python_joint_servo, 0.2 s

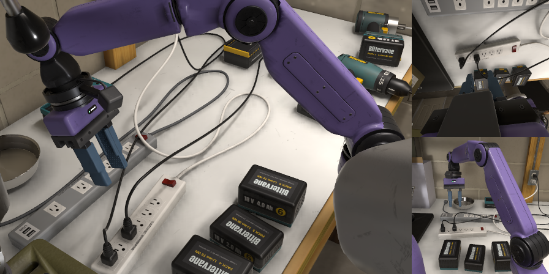R joints -6 -28 39 65 8 93 26, 455 268 163, -32 -5 -95, 12 -99 1, 33. Camera 43 629 649, 43 -66 -62, -84 -55 0
arm.servo_j([-0.107, -0.485, 0.688, 1.132, 0.142, 1.624, 0.454])
arm.gripper.move(0.033)

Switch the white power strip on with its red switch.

arm.servo_j([-0.033, -0.522, 0.549, 1.287, 0.107, 1.559, 0.417])
arm.gripper.move(0.016)
